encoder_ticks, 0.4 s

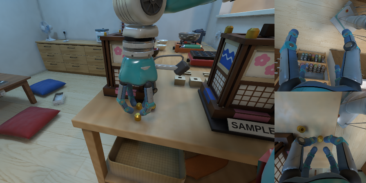R joints 71 64 -80 131 77 -78 2, 333 -223 42, 0 0 -100, 15 99 0, 26, tips 0 -20 123, 21 0 123, 0 20 123, -20 0 123. L joints 111 102 -81 115 -62 103 -51, 338 407 332, 0 0 -100, 0 -100 0, 126, tips 0 73 123, 73 0 123, 0 -73 123, -73 0 123. Torso joints 392. Base. Head -41 30. Camera 146 -59 229, 66 -57 -50, -65 -76 0
2854,2775,1133,3540,2923,1165,2068,26,0,-20,123,21,0,123,0,20,123,-20,0,123,3309,3208,1123,3360,1347,3222,1468,126,0,73,123,73,0,123,0,-73,123,-73,0,123,392,0,0,2048,1585,2388

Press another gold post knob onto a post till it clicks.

2823,2757,1114,3520,2879,1182,2067,20,0,-16,123,17,0,123,0,16,123,-16,0,123,3309,3208,1123,3361,1347,3222,1468,126,0,73,123,73,0,123,0,-73,123,-73,0,123,392,0,0,2048,1585,2388
